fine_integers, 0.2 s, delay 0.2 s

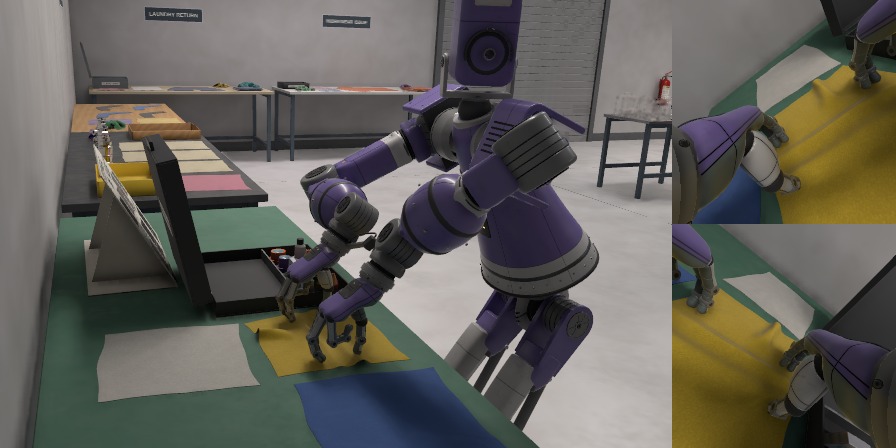R 471 61 19, 0 0 -100, 100 2 0, 55, tips 15 12 125, 24 82 126, 6 82 125, -10 40 66. L 467 236 19, -1 0 -100, -100 -2 1, 55, tips 15 -12 124, 24 -82 125, 6 -82 125, -10 -40 66. Base. Camera 854 1246 556, -33 -90 -27, -94 34 3
47061,6054,1892,22029,22367,2,5487,1491,1196,12462,2350,8179,12560,618,8188,12532,-992,4045,6588,46746,23624,1864,22348,-22013,-59,5485,1517,-1204,12448,2372,-8197,12521,642,-8182,12518,-1022,-4030,6602,0,0,0

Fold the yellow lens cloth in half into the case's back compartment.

47070,6044,1350,22031,22368,-3,5478,1509,1205,12475,2347,8200,12561,614,8209,12536,-990,4045,6598,46739,23618,1311,22346,-22013,-59,5550,1531,-1191,12448,2370,-8218,12522,646,-8238,12517,-1022,-4026,6538,8,2,-1
